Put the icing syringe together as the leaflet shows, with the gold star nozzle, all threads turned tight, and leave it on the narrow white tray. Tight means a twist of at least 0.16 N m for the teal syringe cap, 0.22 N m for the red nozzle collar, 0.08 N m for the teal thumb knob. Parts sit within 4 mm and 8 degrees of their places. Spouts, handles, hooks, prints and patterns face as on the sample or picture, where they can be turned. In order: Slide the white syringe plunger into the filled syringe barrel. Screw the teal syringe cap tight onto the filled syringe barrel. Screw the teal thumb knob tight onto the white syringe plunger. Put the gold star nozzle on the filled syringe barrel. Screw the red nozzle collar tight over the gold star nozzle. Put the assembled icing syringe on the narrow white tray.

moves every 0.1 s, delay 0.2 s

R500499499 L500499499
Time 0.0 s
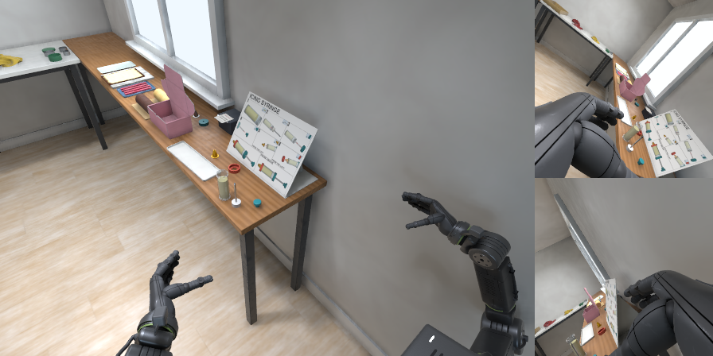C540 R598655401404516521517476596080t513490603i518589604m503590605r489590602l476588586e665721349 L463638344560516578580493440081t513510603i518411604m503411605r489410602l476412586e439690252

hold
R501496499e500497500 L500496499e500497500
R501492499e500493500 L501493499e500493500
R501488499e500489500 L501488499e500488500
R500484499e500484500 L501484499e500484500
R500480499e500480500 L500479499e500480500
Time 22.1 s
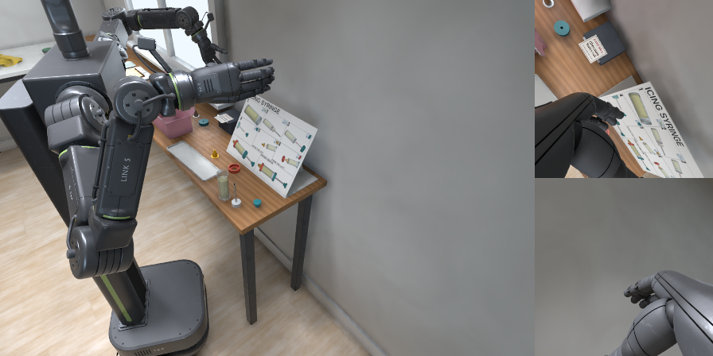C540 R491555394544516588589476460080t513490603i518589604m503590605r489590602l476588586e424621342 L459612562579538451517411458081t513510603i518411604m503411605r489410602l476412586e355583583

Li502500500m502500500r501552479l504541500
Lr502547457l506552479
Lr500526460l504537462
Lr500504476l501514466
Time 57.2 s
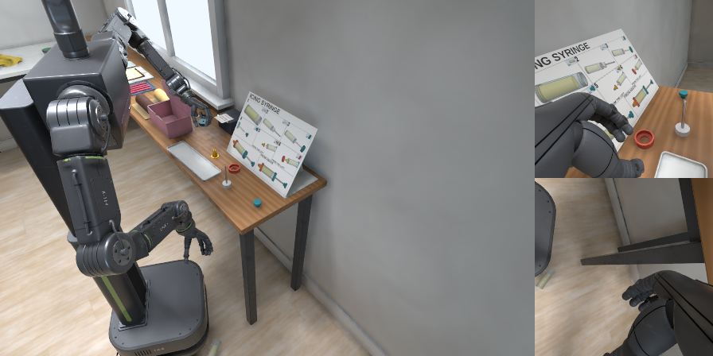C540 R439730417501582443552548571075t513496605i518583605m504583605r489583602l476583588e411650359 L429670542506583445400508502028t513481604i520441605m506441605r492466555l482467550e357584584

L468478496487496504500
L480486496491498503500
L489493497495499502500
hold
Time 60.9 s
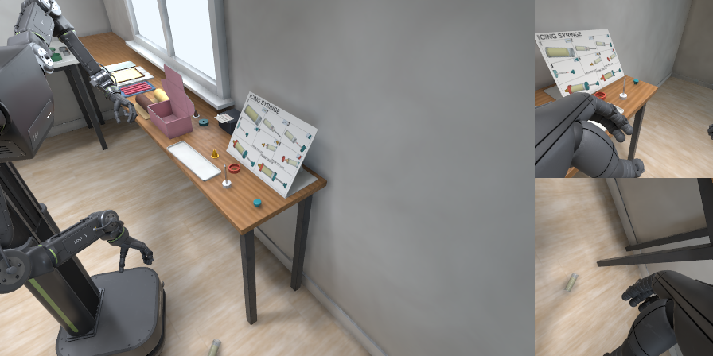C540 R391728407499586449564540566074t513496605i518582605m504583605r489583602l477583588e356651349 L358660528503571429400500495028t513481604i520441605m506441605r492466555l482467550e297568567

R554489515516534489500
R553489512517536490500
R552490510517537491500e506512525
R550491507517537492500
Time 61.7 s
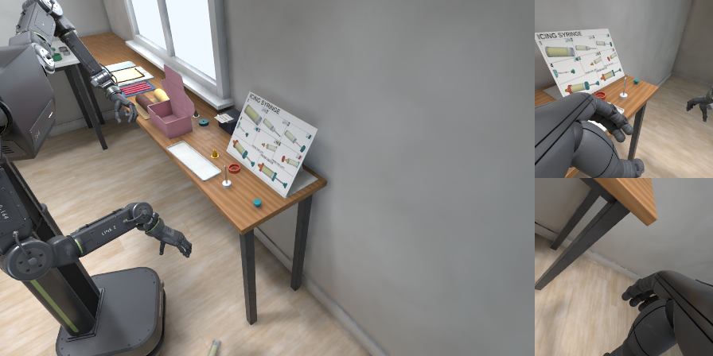C540 R423724417492598481598510514074t513496605i518582605m504583605r489583602l477582589e359659364 L359660528503571429400500495028t513481604i520441605m506441605r492466555l482467550e297568567

R517498500507517499500
R512499500505512499500
R507499499503507499500
hold
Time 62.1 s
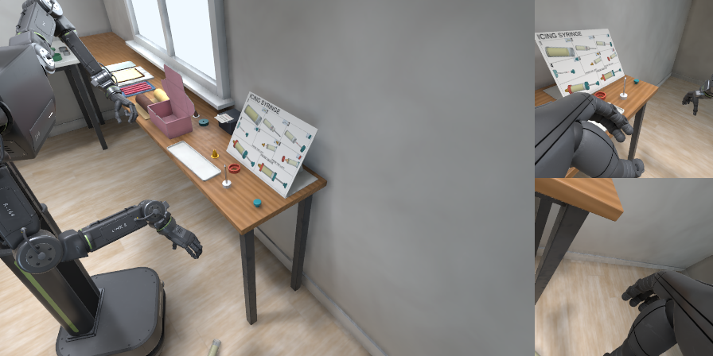C540 R434722418492600499598508483074t513496605i518582605m504583605r489583602l477582589e360661370 L359660528503571429400500495028t513481604i520441605m506441605r492466555l482467550e297567566

hold
R499500499
hold
hold
hold
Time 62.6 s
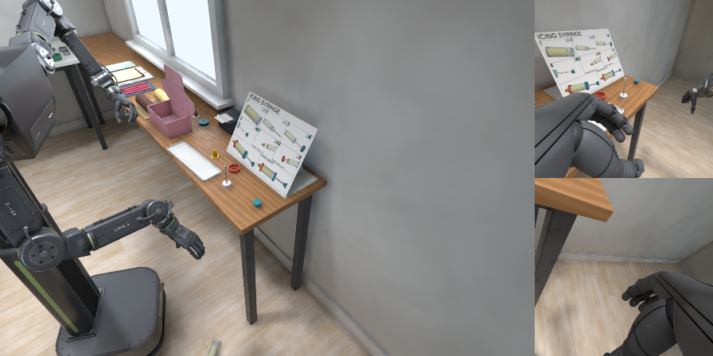C540 R436722418493600502597507477074t513496605i518582605m504583605r489583602l477582589e361661372 L359660528503571429400500495028t513481604i520441605m506441605r492466555l482467550e297567566

hold
R499501499 L499501499
R499504499e501504499 L499504499e500505500
R499508499e501508499 L499508499e500509500
R500513499e501513499 L499512498e500513500
R500517499e501517500 L499516498e500517500
R500521499e500522500 L499521498e500522500
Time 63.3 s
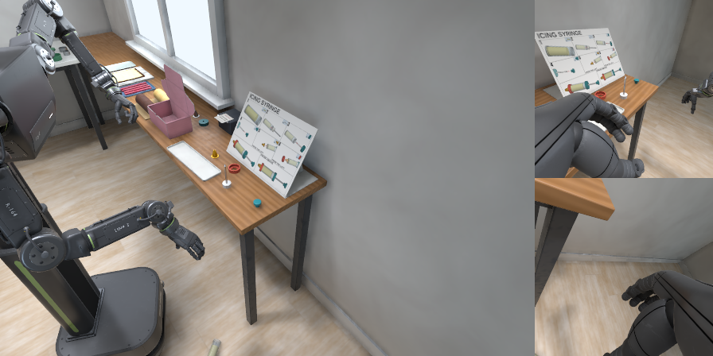C540 R435723418493600502597507477074t513496605i518582605m504583605r489583602l477582589e361662372 L359661529503571429400500495028t513481604i520441605m506441605r492466555l482467550e297569567

R499525499e500526500 L499525499e500526500
R499529499e500528500 L499529499e500530501
R499533499e500529501 L499532499e501533502
R499534499e500529502 L500533499e501534502
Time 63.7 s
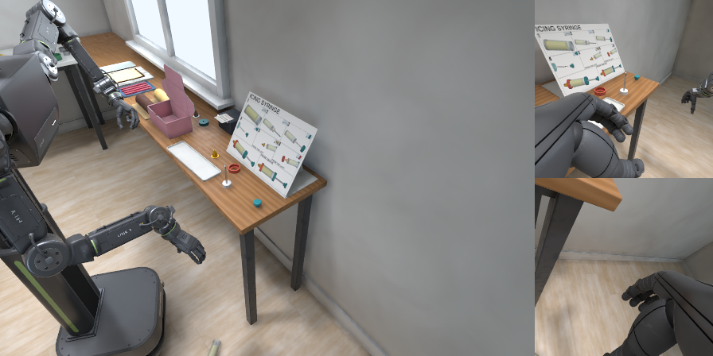C540 R435730418493600502597507477074t513496605i518582605m504583605r489583602l477582589e361669372 L359668528503571429400500495028t513481604i520441605m506441605r492466555l482467550e297575567

R500531499e500529501 L500531499e501531501
R500529499e500529501 L499529499e500530501
R499528499e500528500 L499528499e500528500
R499528499e500528500 L499527498e500528500
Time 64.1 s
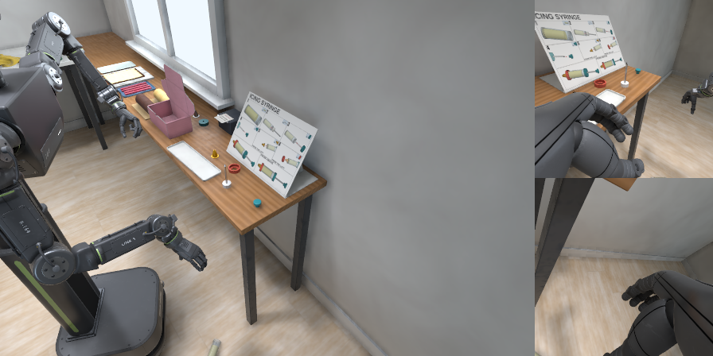C540 R435740418493600502597507477074t513496605i518582605m504583605r489583602l477582589e361678372 L359678529503570429400500495028t513481604i520441605m506441605r492466555l482467550e297586567

R499528499e500528500 L499528498e500529500
R500527499e500528500 L499527499e500527500
R500527499e500528500 L499527499e500528500
R499526499e500528500 L499526499e500527500
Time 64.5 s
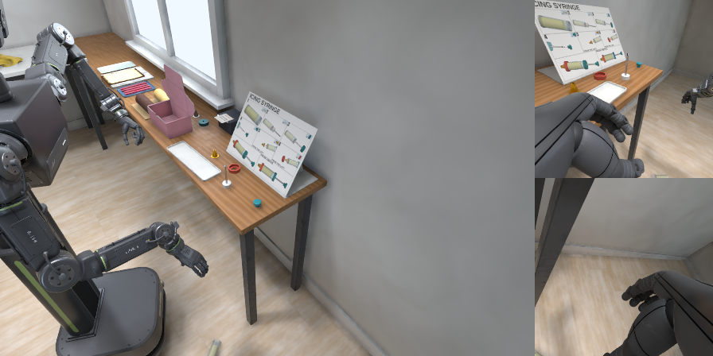C540 R435750418493600502597507477074t513496605i518582605m504583605r489583602l477582589e361687372 L359687528503571429400500495028t513481604i520441605m506441605r492466555l482467550e297595567

R499528499e500528500 L499528499e500528500
R499528499e500528500 L499527499e500528500
R499527499e500528500 L499527499e500528500
R500526500e500528500 L500526499e500527500
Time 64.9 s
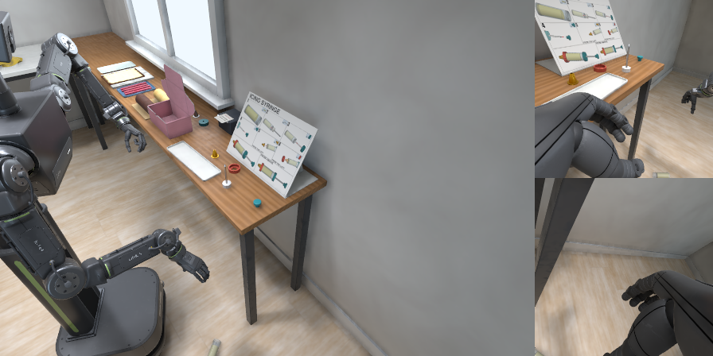C540 R435758418493600502597507477074t513496605i518582605m504583605r489583602l477582589e361696372 L359696528503571429400500495028t513481604i520441605m506441605r492466555l482467550e297604567

R500528500e500528500 L500528499e500528500
R500528499e501528500 L500528499e500528500
R499528499e500528500 L499527499e500528500
R499527499e500528500 L499526499e500527500
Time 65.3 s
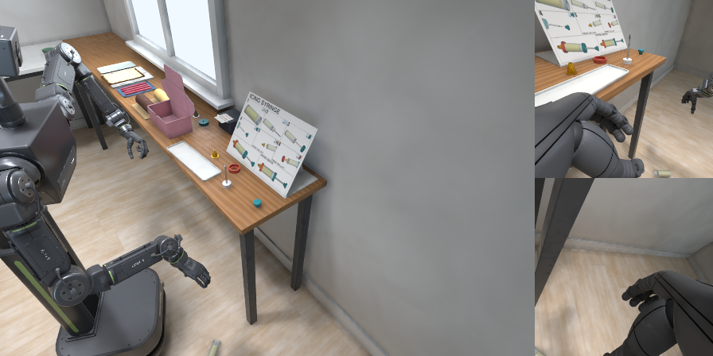C540 R435767418493600502597507477074t513496605i518582605m504583605r489583602l477582589e361705372 L359705529503571429400500495028t513481604i520441605m506441605r492466555l482467550e297613567

R499528499e500528500 L499527499e500528500
R499528499e500528500 L499528498e500528500
R500527499e500528500 L499527499e500528500
R500526499e500528500 L499526499e500527500
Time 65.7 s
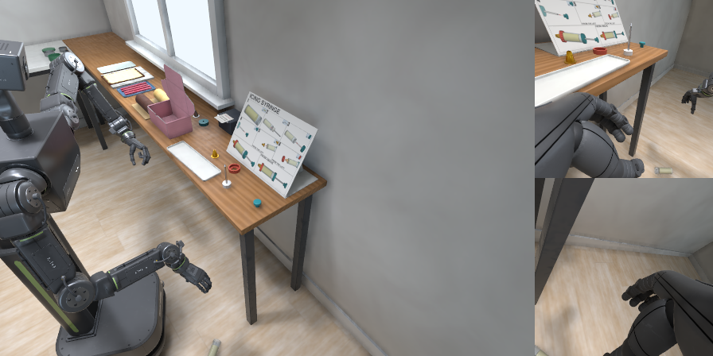C540 R435777418493600502597507477074t513496605i518582605m504583605r489583602l477582589e361714372 L359714529503571429400500495028t513481604i520441605m506441605r492466555l482467550e297622567

R500527499e500528500 L499527499e500528500
R499527500e500528500 L500527499e500528500
R499528500e500528500 L500528499e500529500
R499528500e500528500 L500528499e500528500
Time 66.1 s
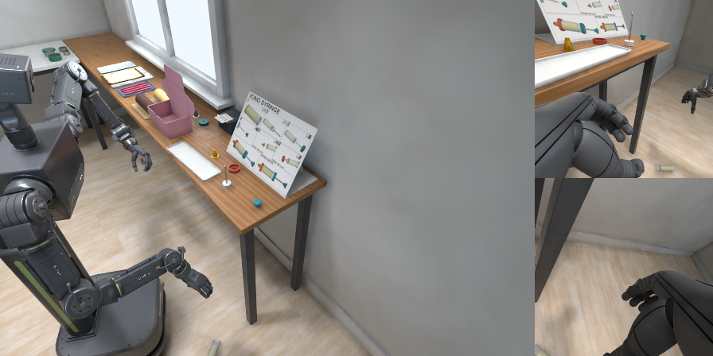C540 R435785418493600502597507477074t513496605i518582605m504583605r489583602l477582589e361723372 L359723529503571429400500495028t513481604i520441605m506441605r492466555l482467550e297631567

R500528499e500528500 L499528499e500528500
R500528499e500528500 L499527499e500528500
R500527499e500528500 L499526499e500527500
R500528499e500528500 L499527499e500528500
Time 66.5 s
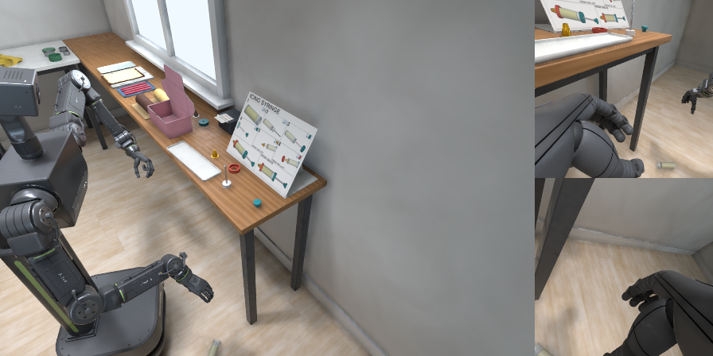C540 R435795418493600502597507477074t513496605i518582605m504583605r489583602l477582589e361732372 L359733528503571429400500495028t513481604i520441605m506441605r492466555l482467550e297640567

R499528499e500528500 L500528499e500528500
R499528499e500528500 L500528499e500528500
R499527500e500528500 L500527499e500528500
R500527500e500528500 L499526499e500527500
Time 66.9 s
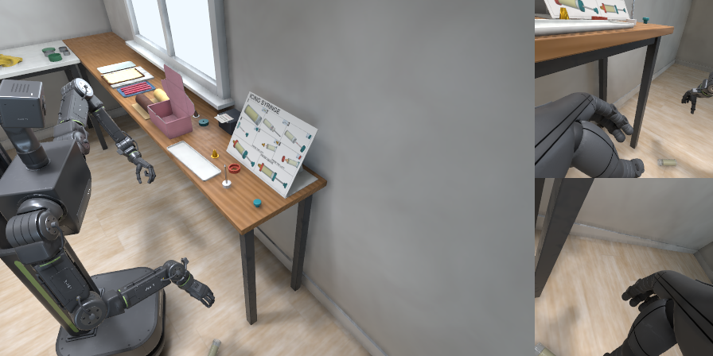C540 R435804418493600502597507477074t513496605i518582605m504583605r489583602l477582589e361741372 L359741528503571429400500495028t513481604i520441605m506441605r492466555l482467550e297649567

R500527500e500528500 L499527499e500528500
R500527499e500528500 L499527499e500527500
R500525499e500528499 L499525499e500526499
R499521499e500527498 L500521499e499522498
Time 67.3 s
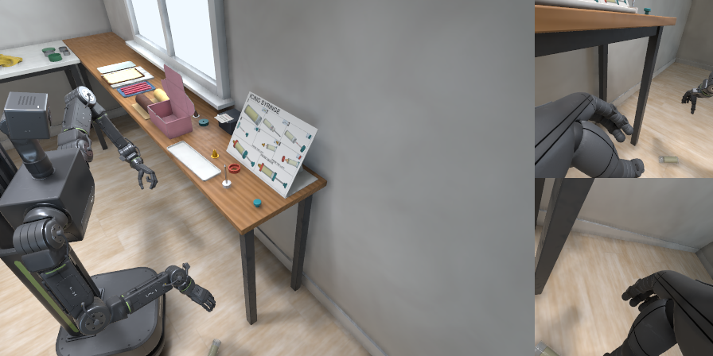C540 R435813418493600502597507477074t513496605i518582605m504583605r489583602l477582589e361750372 L359750528503571429400500495028t513481604i520441605m506441605r492466555l482467550e297658567

R499517499e500523498 L500516499e499518498
R499513500e500516499 L500512499e500513499
R500508500e501509500 L499508499
hold
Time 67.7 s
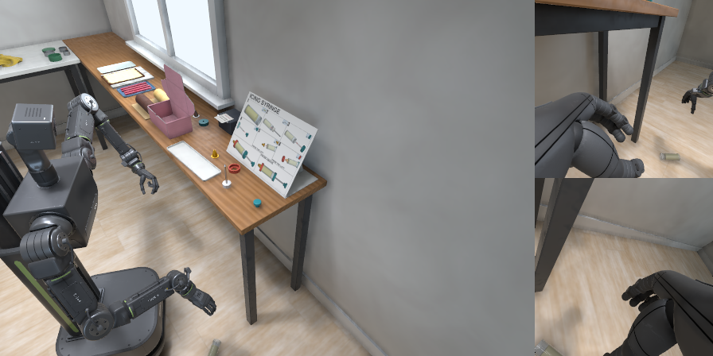C540 R435820418493600502597507477074t513496605i518582605m504583605r489583602l477582589e361759372 L359758528503571429400500495028t513481604i520441605m506441605r492466555l482467550e297665567

R500502499
hold
hold
hold
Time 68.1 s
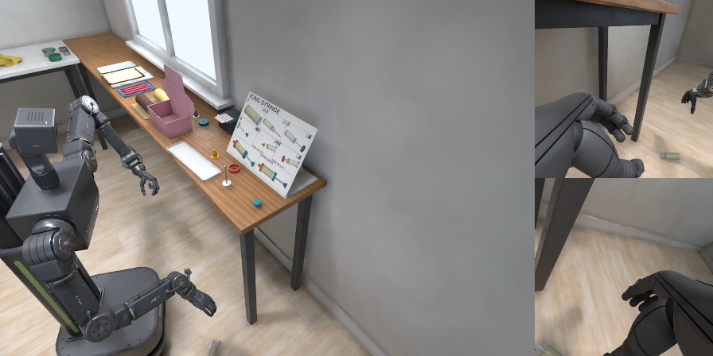C540 R435822418493600502597507477074t513496605i518582605m504583605r489583602l477582589e361761372 L359760528503571429400500495028t513481604i520441605m506441605r492466555l482467550e297667567

hold
R500501500 L500501499
R500505500e500505500 L500504499e500505500
R500509500e500510500 L500509499e500510500
R499514499e500516500 L499514499e500515500
R499519499e500520500 L499519499e500520500
